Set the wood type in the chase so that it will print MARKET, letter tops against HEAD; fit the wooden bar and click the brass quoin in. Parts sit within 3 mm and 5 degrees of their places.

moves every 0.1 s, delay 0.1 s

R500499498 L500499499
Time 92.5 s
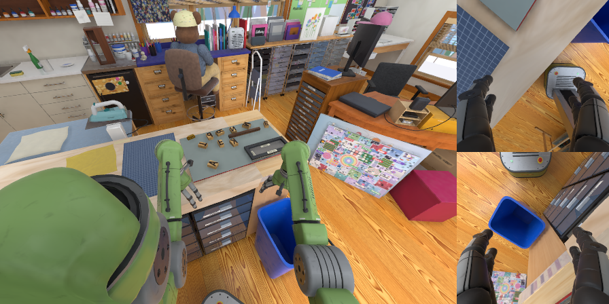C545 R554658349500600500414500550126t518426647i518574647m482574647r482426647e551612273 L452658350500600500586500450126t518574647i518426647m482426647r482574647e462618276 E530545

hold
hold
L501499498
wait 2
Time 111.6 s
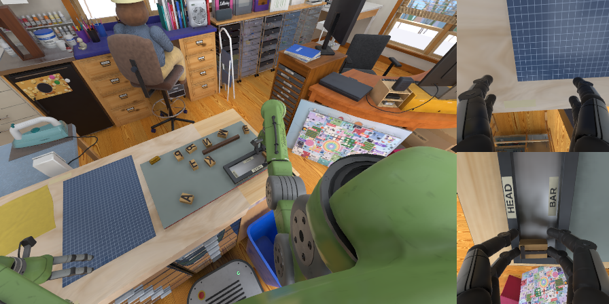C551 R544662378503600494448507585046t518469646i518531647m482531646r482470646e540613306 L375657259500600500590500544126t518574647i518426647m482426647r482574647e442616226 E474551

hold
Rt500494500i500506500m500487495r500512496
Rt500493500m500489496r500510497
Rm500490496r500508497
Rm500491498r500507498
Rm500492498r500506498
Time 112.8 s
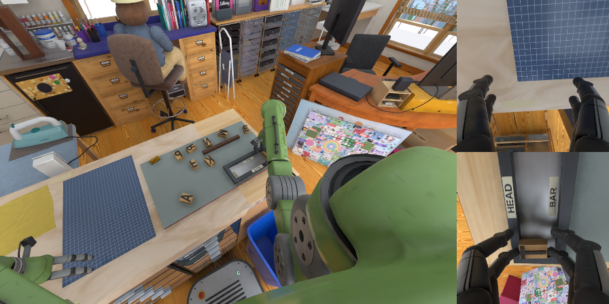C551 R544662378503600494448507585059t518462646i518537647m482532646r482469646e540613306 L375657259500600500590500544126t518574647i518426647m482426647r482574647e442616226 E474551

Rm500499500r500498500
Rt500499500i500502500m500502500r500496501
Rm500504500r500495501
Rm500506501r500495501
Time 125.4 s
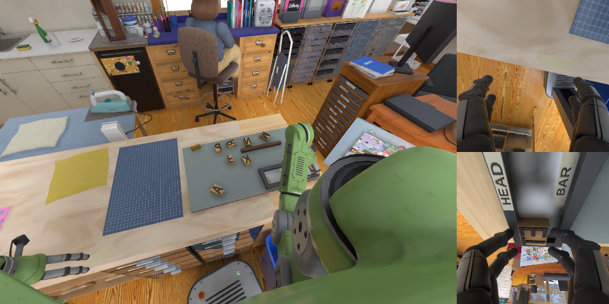C551 R589660360545589507473506596058t518463647i518537647m482535647r482465647e544627284 L375651259500600500590500544126t518574647i518426647m482426647r482574647e441614227 E474551

R487484502499499503500t500501500
R474485506499499506500
R462489509499498509500
R453494512498497511500
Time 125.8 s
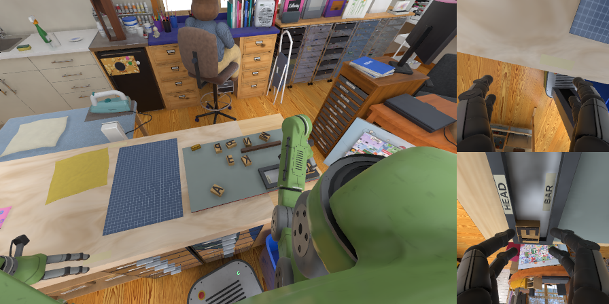C551 R581655363540591506471506596056t518464647i518536647m482536647r482465647e543624287 L375651259500600500590500544126t518574647i518426647m482426647r482574647e441614227 E474551

R446497514498497512500
R443499515498497513500
R442499515498496514500
R442500514497496514500
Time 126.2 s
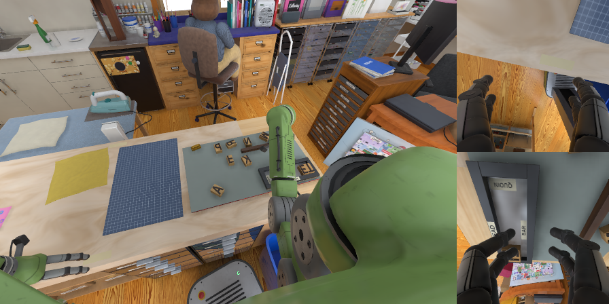C551 R557654369524597505466504594056t518464647i518536647m482536647r482465647e541617291 L375652259500600500590500544126t518574647i518426647m482426647r482574647e441614227 E474551

R444501514497497513500
R449503513498497512500
R456504511498497511500
R468503508498498508500
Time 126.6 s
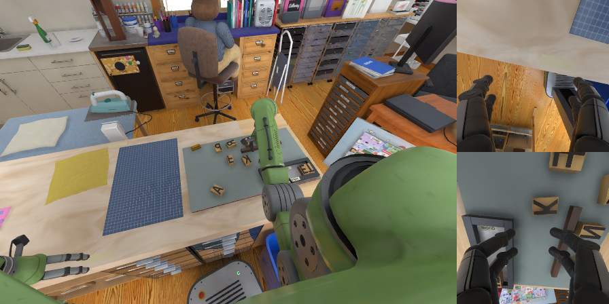C551 R534655374507600501461501592056t518464647i518536647m482536647r482465647e537611298 L375652259500600500590500544126t518574647i518426647m482426647r482574647e441614227 E474551

R480502505499499506500
hold
R498500499
hold
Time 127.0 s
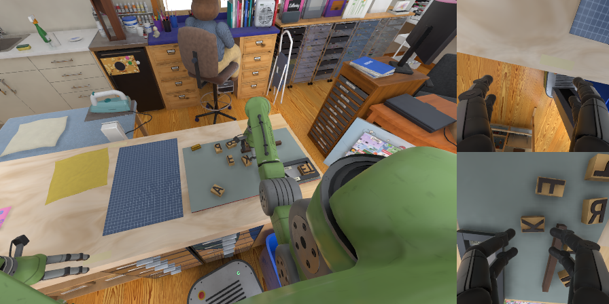C551 R526656376500600500460500591056t518464647i518536647m482536647r482465647e535609302 L376652258500600500590500544126t518574647i518426647m482426647r482574647e441614227 E474551

hold
hold
R500504499t500498500i500502500m500502500r500498500
R500510499e500509500
